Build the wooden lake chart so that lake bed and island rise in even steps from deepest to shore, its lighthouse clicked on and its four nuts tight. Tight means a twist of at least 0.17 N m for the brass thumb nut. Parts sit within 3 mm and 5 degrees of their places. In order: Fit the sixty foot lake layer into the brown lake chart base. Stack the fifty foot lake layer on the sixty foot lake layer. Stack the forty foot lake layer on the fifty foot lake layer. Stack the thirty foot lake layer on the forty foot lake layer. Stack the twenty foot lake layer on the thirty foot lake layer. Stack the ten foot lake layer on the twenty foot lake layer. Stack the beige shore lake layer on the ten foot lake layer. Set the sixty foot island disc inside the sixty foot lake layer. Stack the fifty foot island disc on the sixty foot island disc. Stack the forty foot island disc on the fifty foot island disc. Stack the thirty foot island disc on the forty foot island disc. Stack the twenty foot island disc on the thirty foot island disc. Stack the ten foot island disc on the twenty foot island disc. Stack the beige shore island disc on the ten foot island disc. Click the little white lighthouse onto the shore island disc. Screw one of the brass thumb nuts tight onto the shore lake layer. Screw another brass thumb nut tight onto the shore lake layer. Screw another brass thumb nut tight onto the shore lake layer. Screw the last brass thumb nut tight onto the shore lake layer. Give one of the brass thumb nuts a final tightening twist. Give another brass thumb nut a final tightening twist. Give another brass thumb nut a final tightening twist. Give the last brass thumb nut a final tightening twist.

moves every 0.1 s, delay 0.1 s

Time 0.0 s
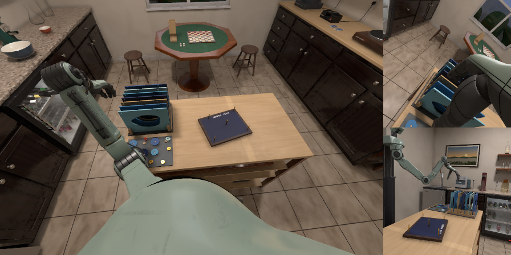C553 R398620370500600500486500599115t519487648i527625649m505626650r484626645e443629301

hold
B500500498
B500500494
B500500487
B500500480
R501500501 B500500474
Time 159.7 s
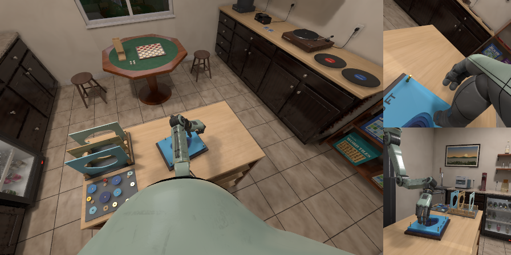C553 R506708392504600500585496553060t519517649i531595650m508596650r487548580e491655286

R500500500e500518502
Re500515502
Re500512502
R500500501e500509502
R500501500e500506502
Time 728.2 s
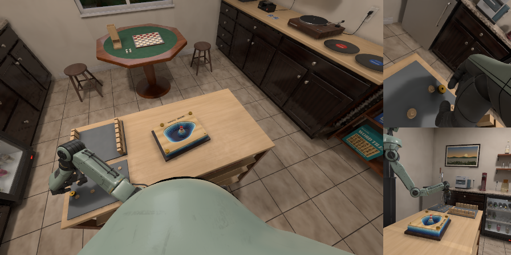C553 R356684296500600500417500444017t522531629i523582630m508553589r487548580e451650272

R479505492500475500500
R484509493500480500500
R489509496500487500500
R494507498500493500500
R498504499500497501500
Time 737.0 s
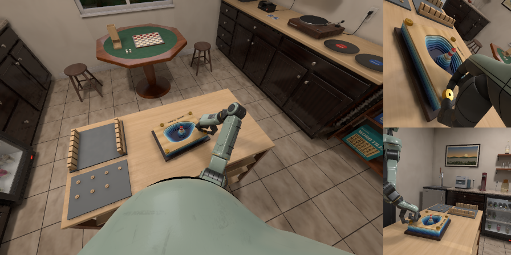C553 R520682374496600502409496540008t521537628i524574630m508554575r487551568e518651291

hold
hold
R500500499502505499500
R500499499504511498500
R500499498506520496500
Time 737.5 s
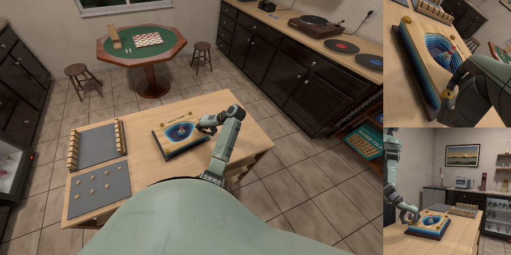C553 R520683373497600504411496545008t521536628i524574630m508554575r487551568e518653288

R500500498507529495500
R500500498507534494500
R500500498505536495500
R500500499501536500500
R500500499498536505500
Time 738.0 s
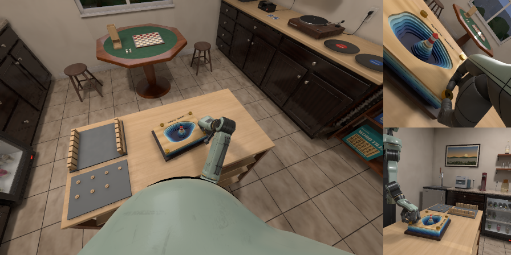C553 R521683373510599511450496586008t521536628i524574631m508554575r487551568e508661271

R500500499498535508500
R500500499499534508500
R500500498500534507500
R499500498501534505500
R499500498501534505500t503506498
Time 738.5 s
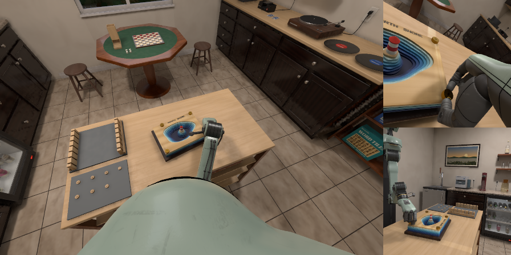C553 R521683372501600505514495599008t521536628i524574631m508554575r487551568e502664264

R499500499502534506500
R499500499503534506500
R498500498504534506500
R498500499505534505500
R498500499505534504500
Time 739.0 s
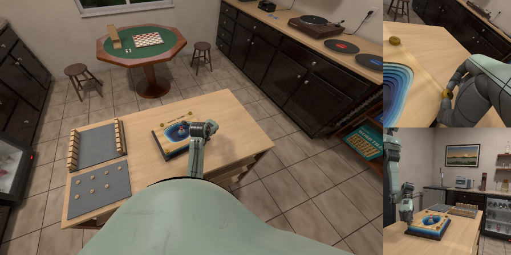C553 R521683372495599512571495570008t522536629i524574631m508554575r487551568e499664262

R497500499506534504500
R497500500505535503500
R497500500504537502500
R497500500503538500500
R497500501502536500500
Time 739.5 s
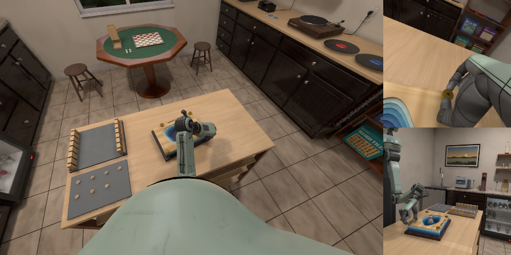C553 R520683372502597525599496510008t522536629i524574631m508554575r487551568e495662269

R498500501500528500500
R498500501499519500500
R499499501499510500500
hold
hold
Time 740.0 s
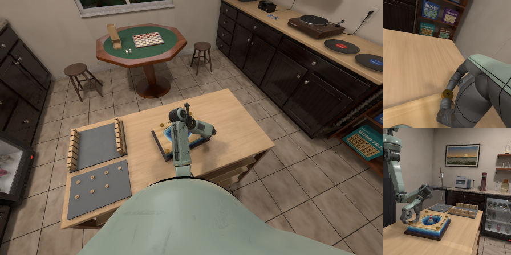C553 R520683372511597523596495473008t522536629i524574631m508554575r487551568e492658282

Rt501504499i501495498
R499498501500499500500t500501500i500499500
Rt500499500i500501500
R500498500500498500500
R500498500500495500500t500499499i500500499
R500498500500489500500t500498500i500500499
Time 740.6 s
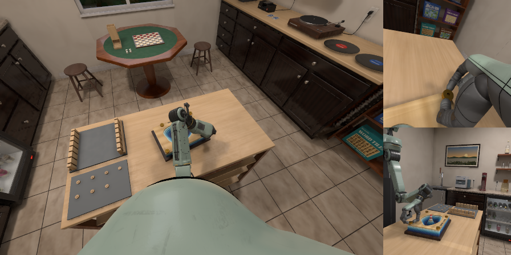C553 R520683372511597523597495474010t522535629i523576632m508554575r487551568e492658282

R500498500499479500500t500495500i499504499
R501499499498470500500t500496500i499506499m500499506r500498505
R501500499498465500500t500499500i499506499m500499507r500497508
R502500500497464499500i500502500m500501508r500497508
R502500501496464498500m500500507r500499507
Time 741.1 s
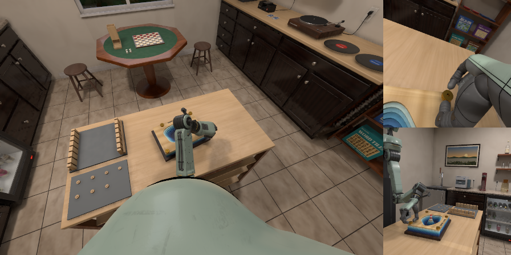C553 R520682372500597523598496518017t522531629i523582630m508553580r487549572e495662270

R501500501495465497500m500500506
R500500501494466496500i500499500m500499505
R500500500494466495500r500500501
R501499501496466494500r500500501
R501499501497466494500
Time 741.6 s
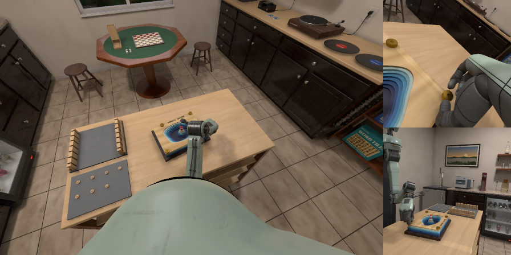C553 R520682372495599510565496576016t522532629i523581630m508552589r487548579e499664263

R501500501498466494500
R500500501499466495500
R500500501499465495500
R500500501499465493500
R500500501501466492500
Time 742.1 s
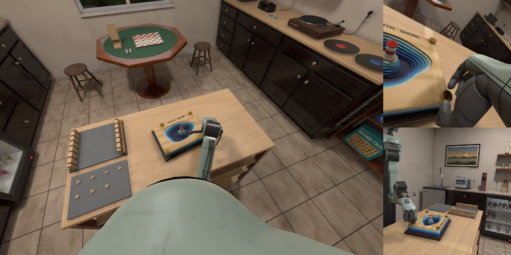C553 R521682372503600505505495600015t522532629i523581630m508552589r487548580e503663265

R500500500503466491500
R499500500504466490500
R499500500505465489500
R500500500507465490500
R500500499508464492500
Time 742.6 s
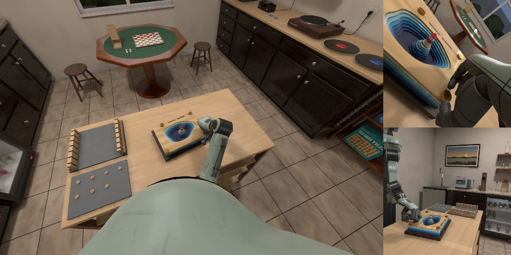C553 R521681373515597517442495581015t522532629i523581630m508552589r487548580e507662269

R500500499507464495500
R500501500505464497500
R500502501503464498500
R500502501501465500500
R500502500498470500500
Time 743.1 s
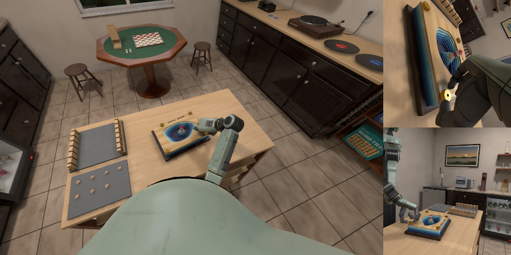C553 R520682374506593537403496525015t522532629i523581630m508552589r487548580e513658278

R500502500497478500500
R499501500498487500500
R500500500499494500500
hold
hold
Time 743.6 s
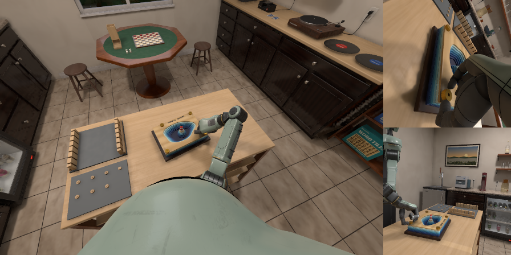C553 R519683374492593535401496488015t522532629i523581630m508552589r487548580e519653288

R500500500499502500500t500501500i500499500
Rt500504500i500495500
R500501500500501499500
Rt500504500i500495500
Rt500498500i500495500
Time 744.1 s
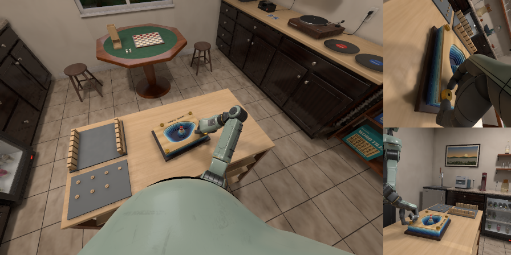C553 R520683374493594534401496490011t522534629i523578630m508552589r487548580e518653288

R500500500500501501500t500500499i500498499m500500499r500500499
R500500500501505501500t501504498i501496498m500500497r500500497
R501500500502511500500t501508497i501494496m500500496r500500496
R501500499502522499500t501506498i501494497m500500496
R500500499501531500500t501507498i501492498m500500496r500500497
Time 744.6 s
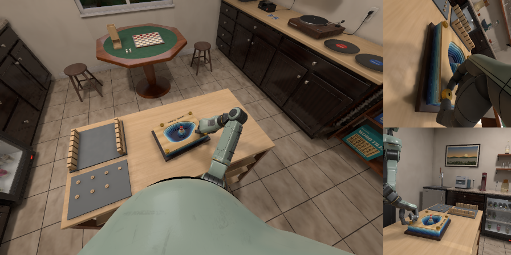C553 R520683374495593536400496499009t522536628i524575630m508552587r487548577e517654285

R500499499499535501500m500500496r500500497
R501499499497536502500t501507498i501493498m500500496r500500497
R501500500494536503500m500500496r500501497
R501500500493536505500i501492496m500500496r500501497
R501500500493536507500
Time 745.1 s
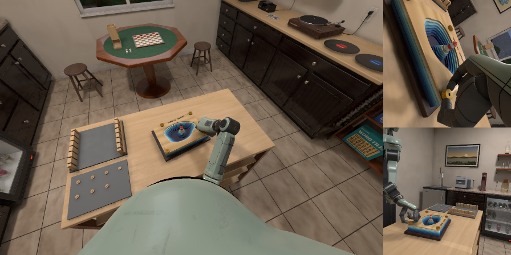C553 R521683374515595527419496559008t521536629i524575630m508552580r487549572e509661271

R501500500494535509500t502507497m500501497r500501497
R501500499495534510500
R501500499496534510500
R501500499498534510500m500501499r500502499
R501500499499534509500
